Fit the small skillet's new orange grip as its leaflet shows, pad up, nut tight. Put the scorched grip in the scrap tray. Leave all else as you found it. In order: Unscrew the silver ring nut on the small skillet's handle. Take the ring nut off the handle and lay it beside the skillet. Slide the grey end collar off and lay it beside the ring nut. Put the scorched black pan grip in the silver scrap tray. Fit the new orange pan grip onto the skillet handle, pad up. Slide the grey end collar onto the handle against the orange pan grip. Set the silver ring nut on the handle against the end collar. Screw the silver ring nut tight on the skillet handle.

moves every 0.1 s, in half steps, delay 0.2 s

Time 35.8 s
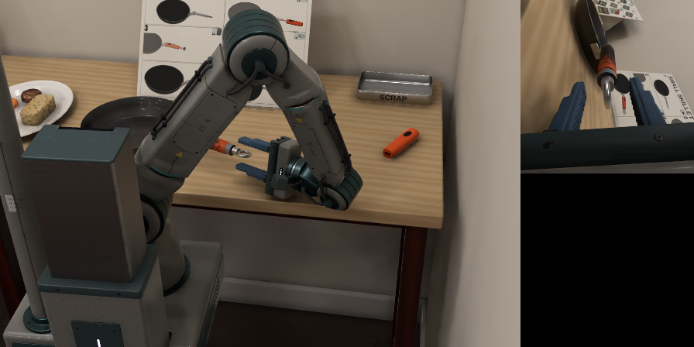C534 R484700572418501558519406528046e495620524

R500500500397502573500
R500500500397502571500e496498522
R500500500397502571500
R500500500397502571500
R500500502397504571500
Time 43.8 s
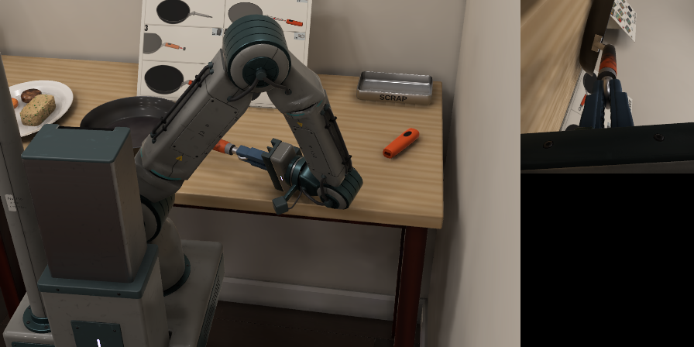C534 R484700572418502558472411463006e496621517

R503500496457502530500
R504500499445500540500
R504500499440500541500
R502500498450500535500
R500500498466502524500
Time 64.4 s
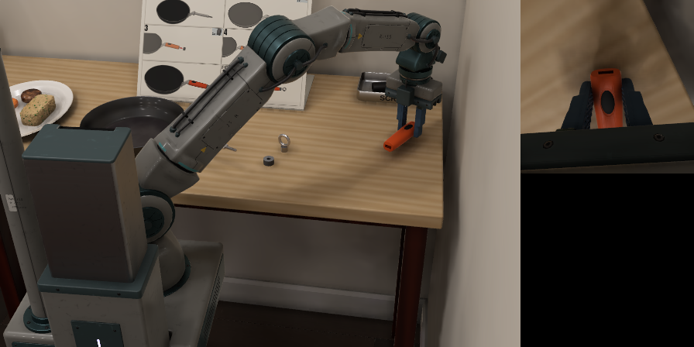C534 R576709605500600500578500438029e505635554

R383462443500434500500
R374480439498428502500
R372488437498426502500
R372496439500426502500
R372500437500426502500
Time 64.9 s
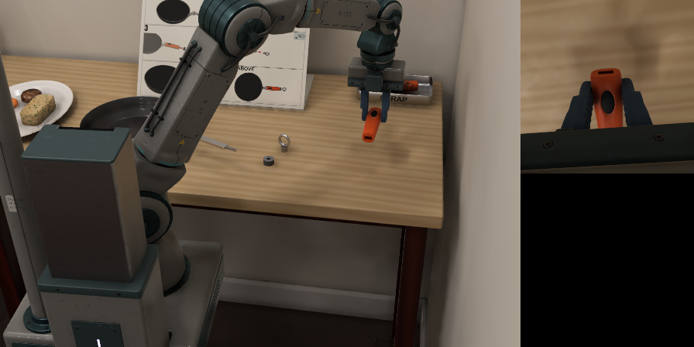C534 R552696593501600500598499481029e484615540

R372506437498424502500
R374512437498424502500
R372518437500426502500
R375524441500430502500e362494494
R389526454500440500500
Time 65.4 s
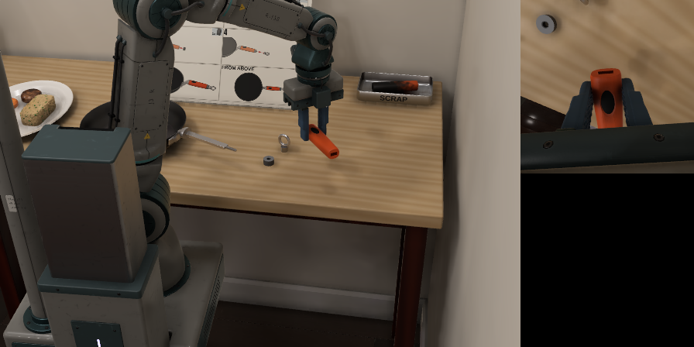C534 R518696577501600500588499547029e451603531

R406524472500454500500
R429516496500472502500
R454508513
R476504516
R490502508
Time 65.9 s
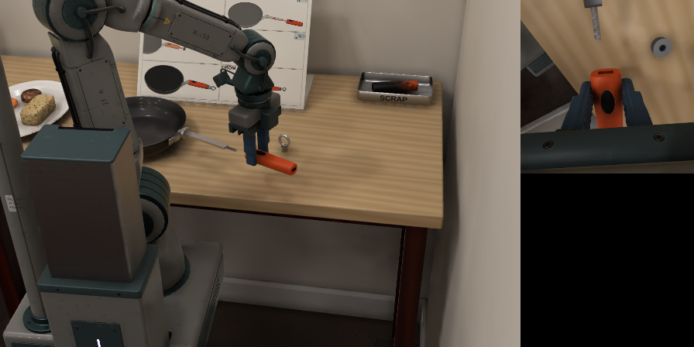C534 R492702567501600501557499582029e422604529

hold
hold
hold
R492496507
R483496513500498500500
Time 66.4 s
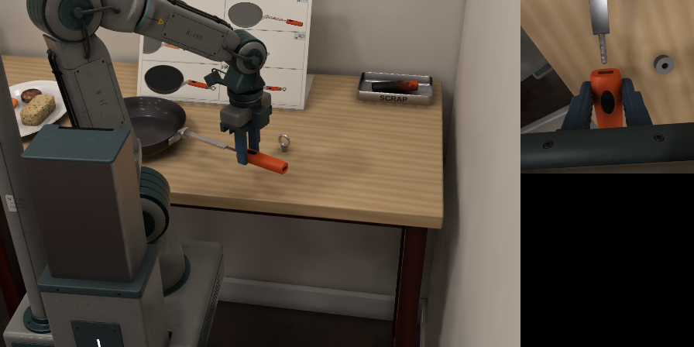C534 R488703569500600500557500582029e421604529

R474496517
R474498519
R476500517
R478500516
R481500510
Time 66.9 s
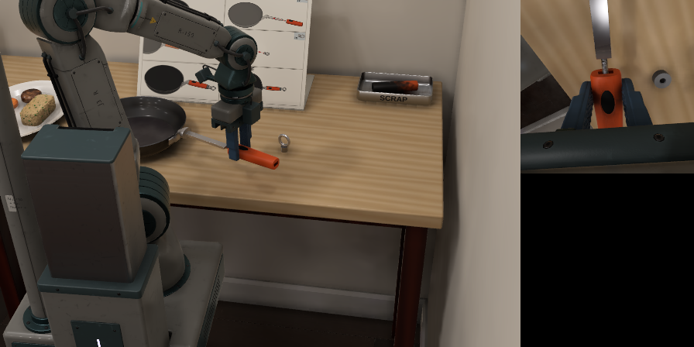C534 R483702573500600500556500583029e418604528

R486500509
hold
hold
R500500500
hold
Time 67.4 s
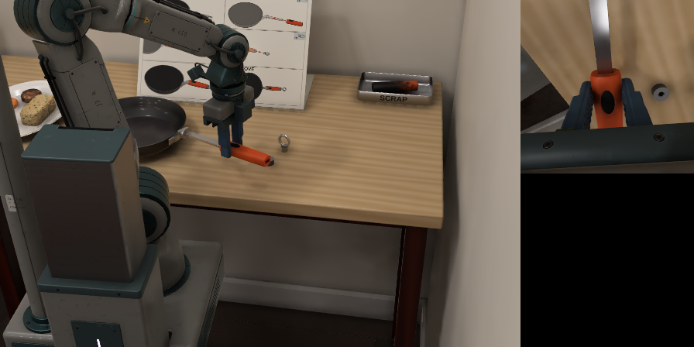C534 R480702576500600500556500583029e416605527

R495500503
R479498514
R460498526
R446500536e474508499
R441500539
R441498539
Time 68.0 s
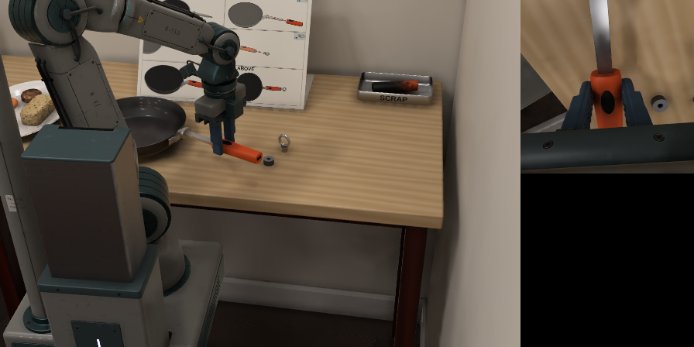C534 R474702579500600500556500583029e415605527

R446500536
R457500530
R469498522
R483498513
R492500507
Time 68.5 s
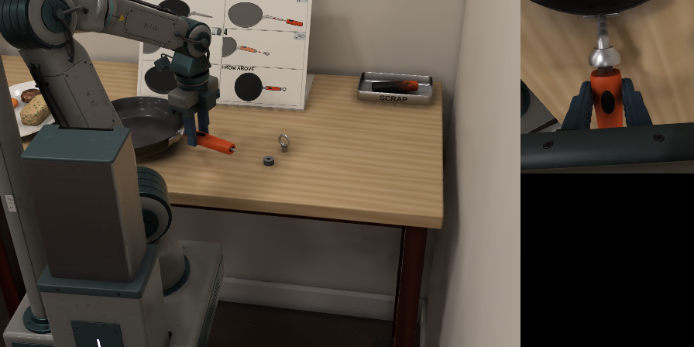C534 R461702588500600500556500583029e410607526

R498500502
hold
hold
hold
R500500500500498500516
hold
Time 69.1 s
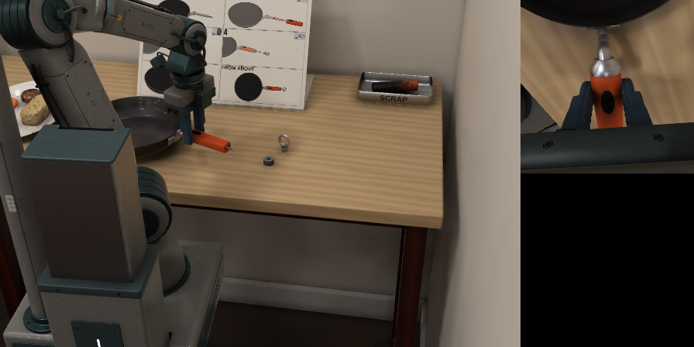C534 R459702590500600500556500583029e410607526

hold
hold
R500482500
R502452498
R531444496500502500496
R577466492
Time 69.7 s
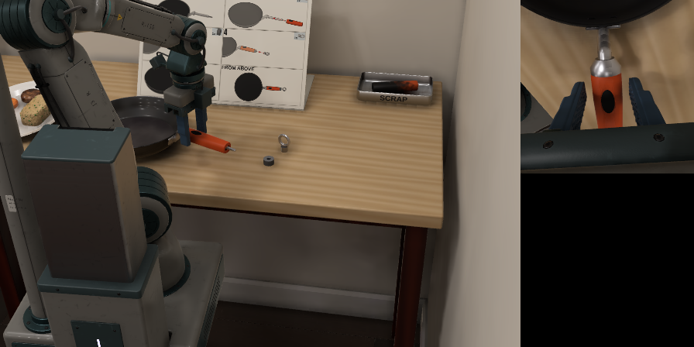C534 R459701590500600500555500583045e409607526

R615494489
R627508488
R619522486
R609540488
R584552491
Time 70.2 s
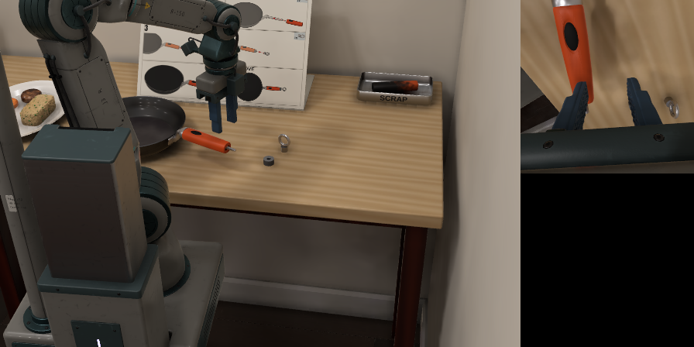C534 R479694587499600500556500583041e421604529

R554554495
R527542497
R511522498
hold
hold
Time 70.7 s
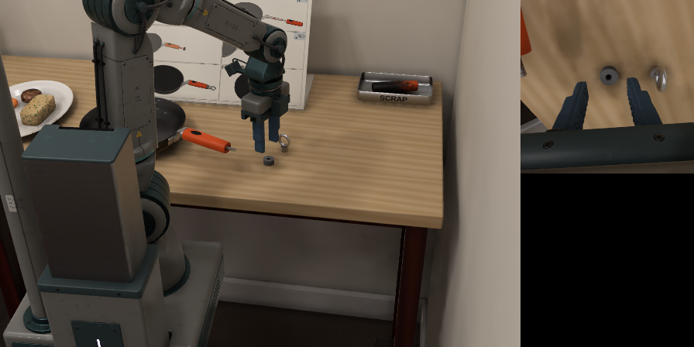C534 R498706585499600500556500583041e444603532

hold
R500518502
R500534502
R502540502
R500534502
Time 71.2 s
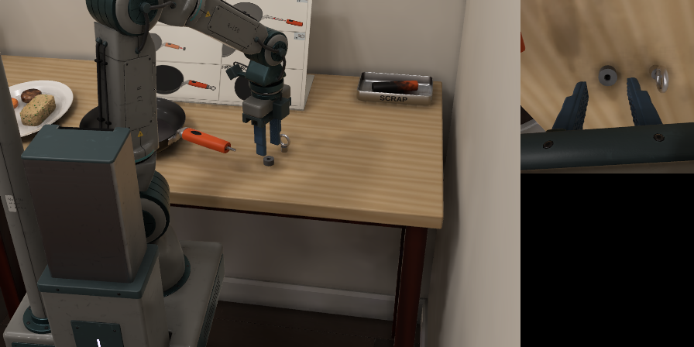C534 R498708585500600500556500583041e445603532

R500522500
R500510500500500500460
hold
hold
R500500500
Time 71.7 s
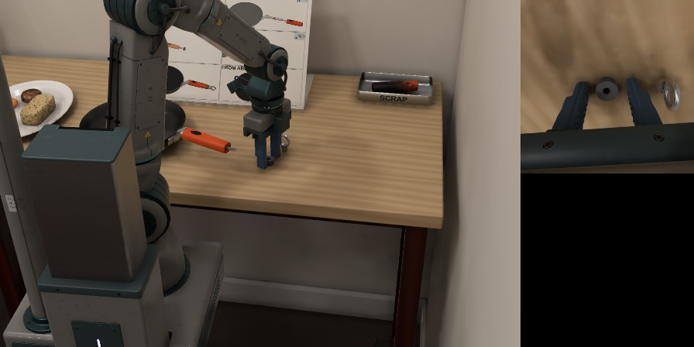C534 R498715585500600500556500583029e451603533

R500496498
R497472495505502507500
R491448494512502519500
R482456486525500538500
R479478481536498554500
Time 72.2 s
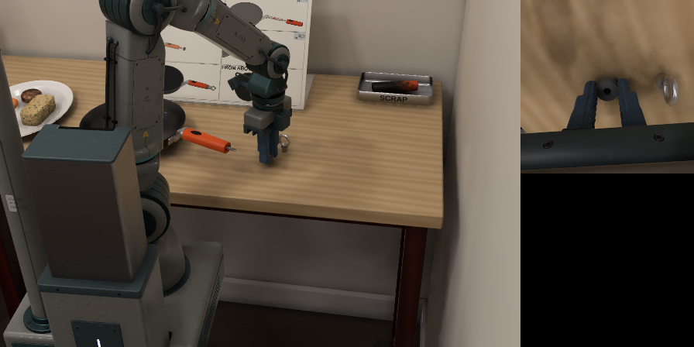C534 R498711585496600503557500582022e449603532

R480490479542498564500
R480488479543500566500e589512474
R478486477544500564500
R481482476544500564500
R481482476544500564500
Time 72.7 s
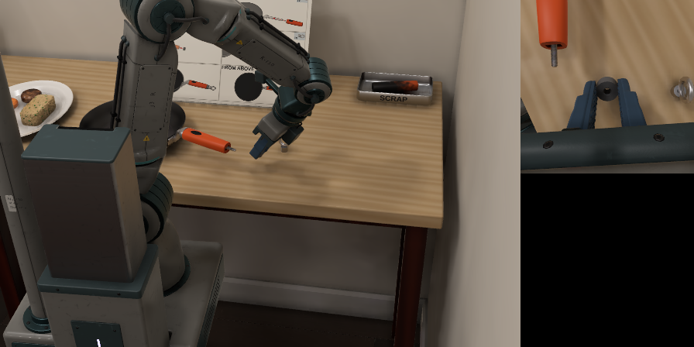C534 R492705580450580534556500583022e457604528

R485482474544500564500
R486480470542500564500e616562442
R487482473540498561500e608568441
R483492484531498547500
R480504496519500528500
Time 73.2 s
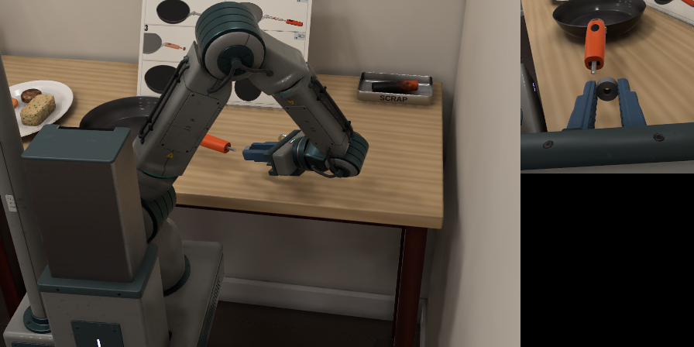C534 R488700573420523555557500582022e485615516

R483504503508500512500
hold
hold
R500502500
R498502500500500500500
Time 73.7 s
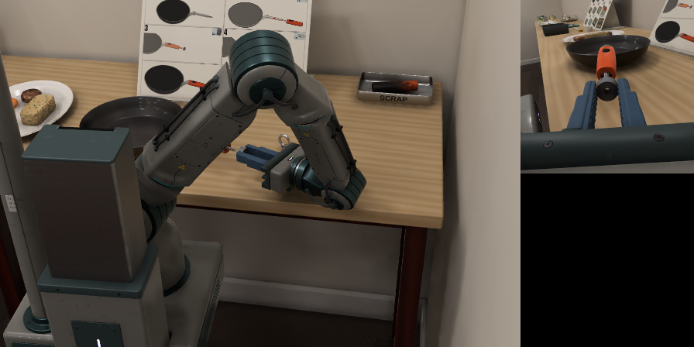C534 R485700572417500556556500583022e498624510

R491500504
R482500508
R477500512
R477500514
R478500516
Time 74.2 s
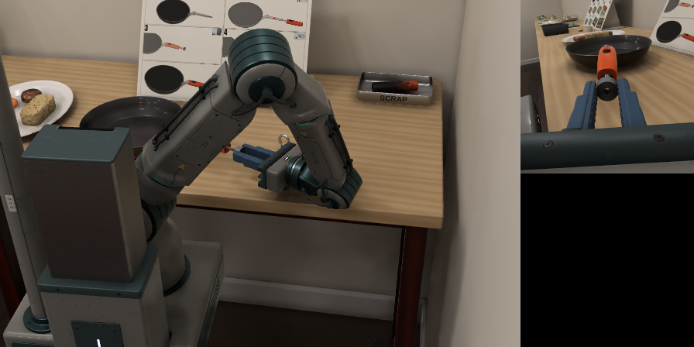C534 R482700573417500556556500583022e498624511

R481500514
R488500510
R493500505
hold
hold
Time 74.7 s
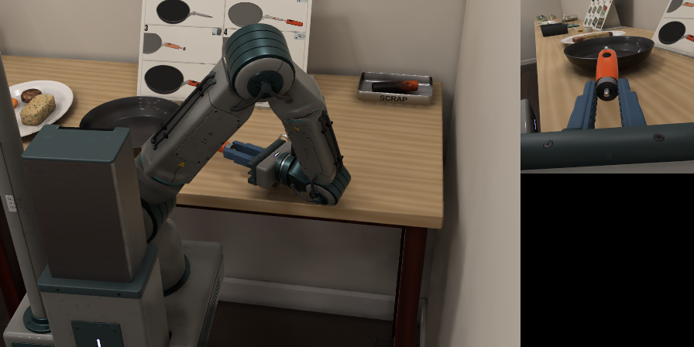C534 R478700576417500556556500583022e497623513

R500500500500500500519
hold
hold
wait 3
R505500497
R526498483
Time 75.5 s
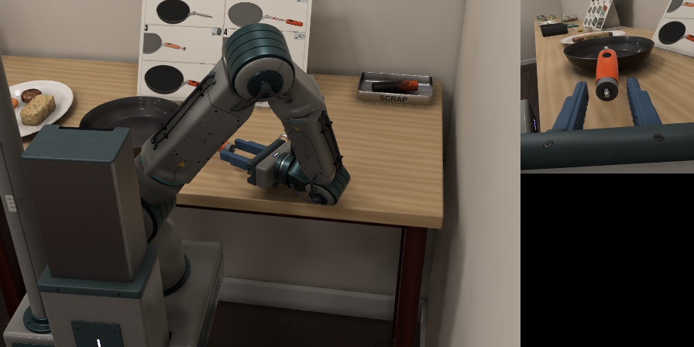C534 R478700576417500556556500583041e496623513

R551498472495500495497
R557500491481500474500
R547504522467500450500e426444534
R536506544460500439500
R533506548456500436500
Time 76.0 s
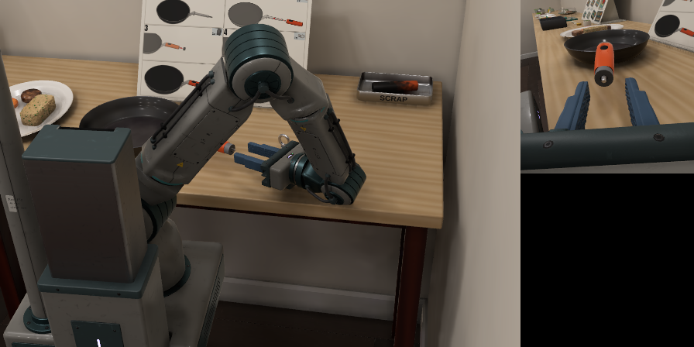C534 R486700573418509556557500582038e494621513

R533506548456502436500
R531504547457502434500
R536502544456500436500
R538500545456500436500
R538498543456500436500
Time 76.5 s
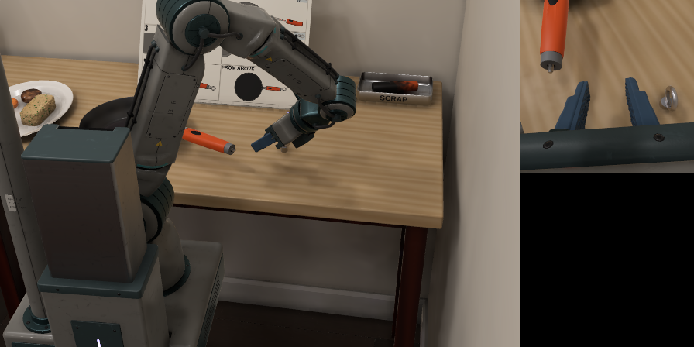C534 R495702585441571540557500582038e469607526

R537494540458500436500
R532496535466502446500
R527500528474502460500
R515502515484500476500
R507502506
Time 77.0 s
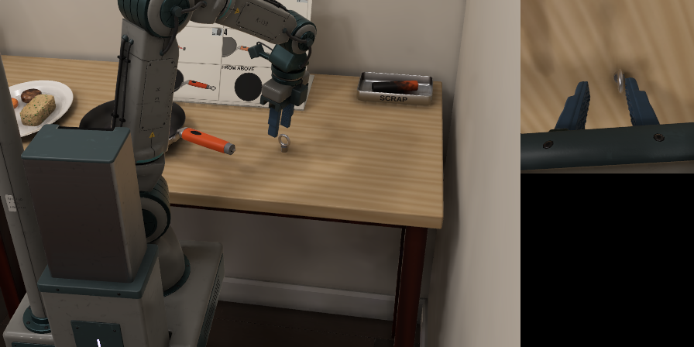C534 R505701596490599507557500582038e456604534

hold
hold
R498524500
R498544500
R500550500
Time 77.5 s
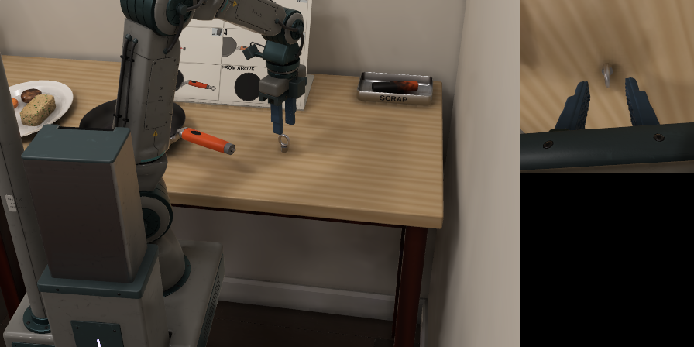C534 R507702598500600500557500582038e457604535

R500540500
R500526500
R500512500500502500462
hold
hold
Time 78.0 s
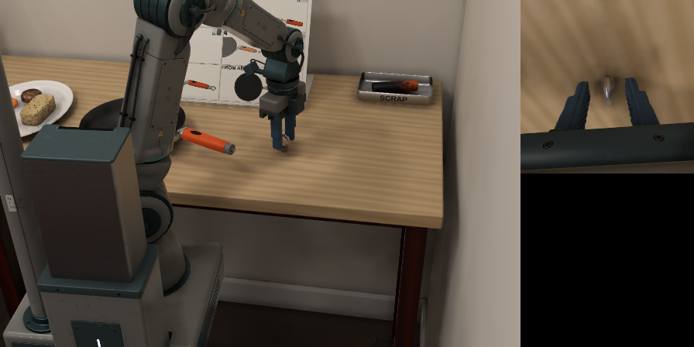C534 R507712598500600500556500583038e462606537

R500500500
R500494500
R498468498504496501500
R495444495512490502500
R488452489530478504500
